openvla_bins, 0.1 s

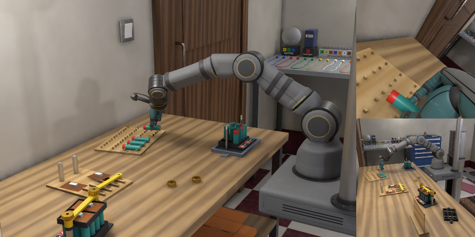R -91 28 1635, -22 90 37, 27 -30 91, 6, tips 13 25 104, 13 51 105, 5 36 57. Base. Camera 573, -3 -95 -30

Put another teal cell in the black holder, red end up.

149 125 129 128 122 126 0 128 128 128 128 128 128 128 128 128 128 128 128
